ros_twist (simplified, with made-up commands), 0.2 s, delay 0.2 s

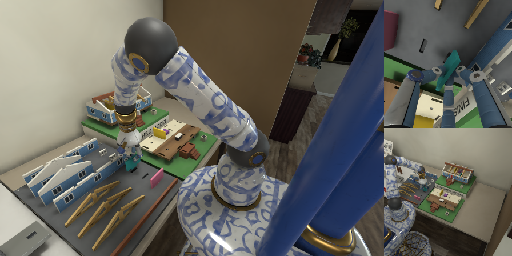R 486 31 60, 1 0 -100, 100 -2 1, 2, tips 0 -12 146, 6 5 144, -5 5 145. Base. Camera 27 415 558, 38 -77 -51, -88 -48 7

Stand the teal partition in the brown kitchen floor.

twist: {linear: {x: -0.047, y: -0.215, z: 0.109}, angular: {x: 0.02, y: 0.00, z: -1.17}}
gripper: {position: 0.024}
thumb: {thumb_x: 0.000, thumb_y: 0.000, thumb_z: 0.000}
index: {index_x: 0.000, index_y: 0.000, index_z: 0.000}
middle: {middle_x: 0.000, middle_y: 0.000, middle_z: 0.000}
cmd_vel: {linear: {x: 0.000, y: 0.000}, angular: {z: 0.00}}
